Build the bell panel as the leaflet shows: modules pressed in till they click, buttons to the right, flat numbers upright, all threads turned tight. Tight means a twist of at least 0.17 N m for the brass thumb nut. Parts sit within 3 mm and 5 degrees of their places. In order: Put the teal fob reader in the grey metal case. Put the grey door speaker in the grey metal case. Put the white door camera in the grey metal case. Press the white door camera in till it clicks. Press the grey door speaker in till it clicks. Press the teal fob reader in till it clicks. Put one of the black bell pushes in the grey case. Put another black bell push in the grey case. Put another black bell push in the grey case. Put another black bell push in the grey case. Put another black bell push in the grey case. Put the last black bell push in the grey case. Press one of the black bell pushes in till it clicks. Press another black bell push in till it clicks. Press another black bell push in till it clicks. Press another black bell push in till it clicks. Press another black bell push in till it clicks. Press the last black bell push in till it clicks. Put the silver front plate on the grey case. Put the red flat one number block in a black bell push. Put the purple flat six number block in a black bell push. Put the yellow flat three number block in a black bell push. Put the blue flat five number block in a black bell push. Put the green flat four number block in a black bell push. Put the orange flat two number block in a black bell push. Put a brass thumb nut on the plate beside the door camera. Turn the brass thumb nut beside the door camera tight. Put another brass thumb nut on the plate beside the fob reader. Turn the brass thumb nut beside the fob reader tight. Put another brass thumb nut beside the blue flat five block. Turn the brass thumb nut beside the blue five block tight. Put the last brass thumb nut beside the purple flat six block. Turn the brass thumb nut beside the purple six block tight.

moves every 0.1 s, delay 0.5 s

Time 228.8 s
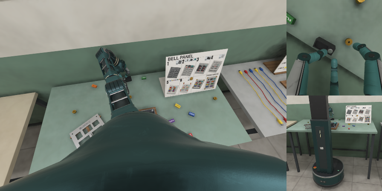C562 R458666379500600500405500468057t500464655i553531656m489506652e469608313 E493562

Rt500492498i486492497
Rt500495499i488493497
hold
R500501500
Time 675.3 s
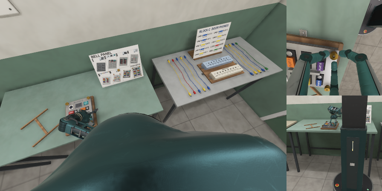C562 R399700299501600499509499400031t500476652i521512652m480512652e462640259 E483562

hold
R500500499
Rt500504500i496498500m504498500
hold
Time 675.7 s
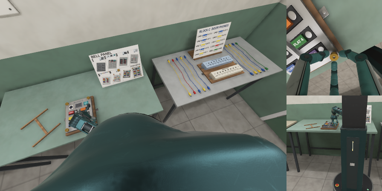C562 R399701299501600500575499434031t500476652i521512652m480512652e471644258 E483562

Rt500504500i496498500m504498500
Rt500504500i496498500m504498500
R500501500500511500500t500504500i500500501m504498500
R500501499500532500500t500499500i501500500m504498500
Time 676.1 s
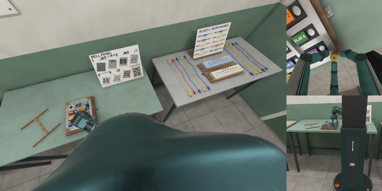C562 R399701299500600500578500438031t500476652i521512652m480512652e472644258 E483562

R500501499500548500500t500510495i485492492m514492492
R500500500500556500500t500520489i475485483m523486483
R500500501500559500500t500528483i469482476m531482475
R500499501500560500500t500531481i468481474m532481473
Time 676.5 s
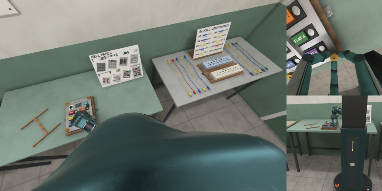C562 R399701299500600500578500438022t500480652i517510653m484509652e472644258 E483562

R500499501501559499500t500532480i467480472m533480471
R500499501500559499500m533480471
R501499501500559499500t500531480i467480473m533480471
R501498501500559500500i468480473m533480471
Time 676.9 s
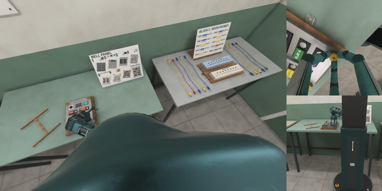C562 R399702299500600499530499405018t500481652i514508651m487508652e466642258 E483562

R501498501500559500500
R502498500499559500500
R502498500499559500500i468480473m533480471
R502498499499559500500i468480473m533479471
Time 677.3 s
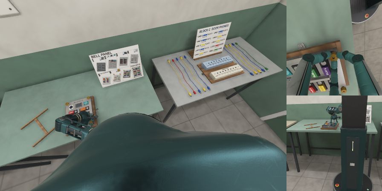C562 R399702299499600500448500414016t500481652i513508651m487507651e452634262 E483562

R502498499499560501500i468480473m533479471
R502498499499560501500i468480473m532479471
R501499498499559500500i468480473m532479471
R501499498499559500500i468479473m532479471
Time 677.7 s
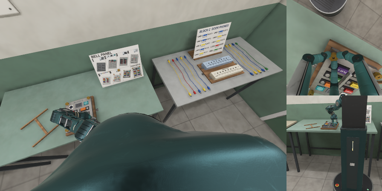C562 R399702299499600501402499482016t500481651i513508651m487508651e439621271 E483562

R501499498499559501500i468479473m532479471
R500499498500560502500i468479473m532479471
R500499497500560502500i468479473m532479471
R500499497500560502500i469479473m532478471
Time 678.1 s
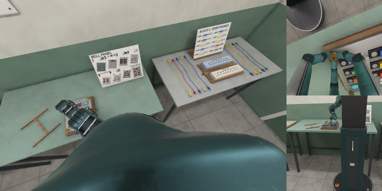C562 R400702299500600501422499562016t500481651i514508651m487508651e438614280 E483562

R499499497500559502500i469479473m532478471
R499499498501560501500i469479473m532478471
R498499498501560501500i469479473m532478471
R498499498501560502500i469479474m531478472
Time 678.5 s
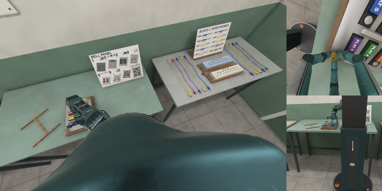C562 R400702299502600501494500600016t500481651i513508651m487507651e449626279 E483562

R498499498502559502500i469478474m531478472
R498499499502557501500i469478473m531478471
R497499499502550501500i469478473m531478471
R497499500502530502500i469478474m531478472
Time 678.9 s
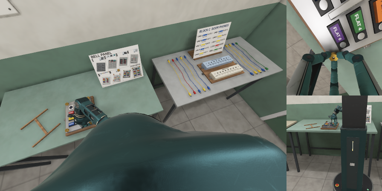C562 R400702299502600500571499570016t500481651i514508651m487507651e463637271 E483562

R497498500501511502500i469478474m531478472
Ri469478474m531478472
R497499501501500501500i469478474m531478472
Ri469478474m531477472
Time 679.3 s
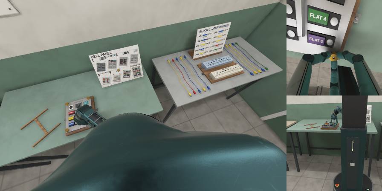C562 R400702299502600499600498494016t500481651i514508651m487507651e471643262 E483562

Ri470478474m531477472
Rt500523487i477484483m523483482
R498498501t500507497i493495496m507494496
Rt500499500i500500501m499500500
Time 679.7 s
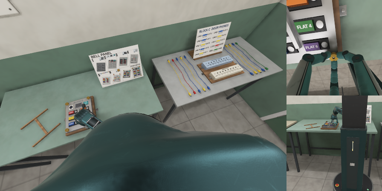C562 R399702299501600499595499468016t500481651i514508651m487507651e472644260 E483562

Rt500499500i501500500
R498498500t500499500i501501500m499500500
Rt500498499i501501499m499501499
Rt500497499i501501499m498501499
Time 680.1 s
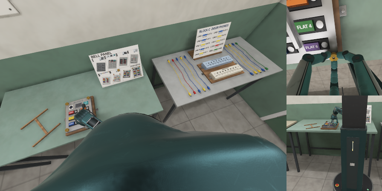C562 R399702299501600500595499468017t500481651i514508651m487508651e472644260 E483562

Rt500499500
Rt500501500
R500498500
R500497500500495500500t500501500
R500497500500477499500
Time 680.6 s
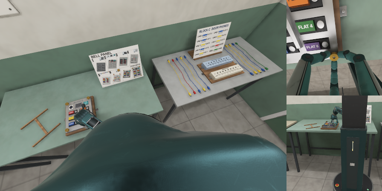C562 R399702299500600500595500468023t500479652i517510652m484509652e473644260 E483562

R500497501500458499500
R500498501499446500500
R499499501499442501500
R499500501499441501500t500499501i502501501m498501501
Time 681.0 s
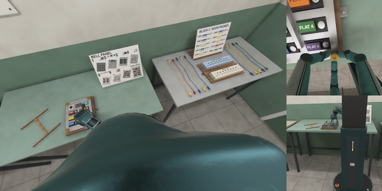C562 R399701299500600500595500468025t500478651i518510651m483510651e473644260 E483562

R499500501499441500500t500498501m497502501
R500499501500440500500i502501501
R500499500500441500500i502501501
R500500500499441500500t500499500
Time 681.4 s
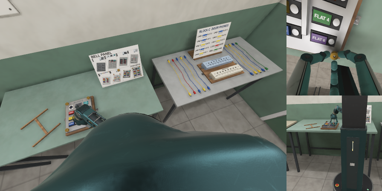C562 R399700299501600500598499518025t500479651i518510651m483510651e470642264 E483562

R500500500499441499500
R499499500500441499500m499501501
R499499500500441499500
R500499500500441500500
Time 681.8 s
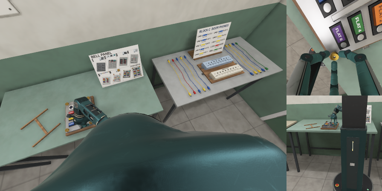C562 R399700299500600501552499586029t500477652i519511652m481511652e460635274 E483562

R500499499500441500500
R500499499500441500500
R500499500501441500500
R500501499501441499500
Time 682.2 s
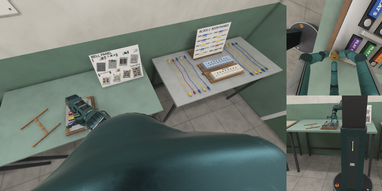C562 R399700299500600500470500595031t500476652i521512653m480512652e446623280 E483562

R500501499501441500500
R499500500501441500500
R501501500501441500500
R500500500500441501500
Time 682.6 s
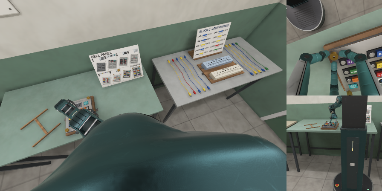C562 R399700299499600499409499541031t500476652i521512653m479512653e436615278 E483562

R500500500500441501500
R501500500501440501500
R501501500501441501500
R501503499500441501500
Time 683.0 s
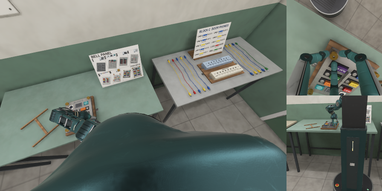C562 R399700299500600499409500459031t500476652i521512653m479512653e442625268 E483562

R500505500500443501500
R500504501501462501500
hold
R499501500500497501500
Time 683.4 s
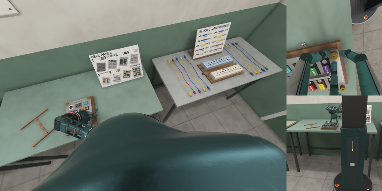C562 R399700299500600499470499405031t500476652i521512653m479512653e456637261 E483562

hold
R500500499
hold
Rt500501501i498499500m503498500
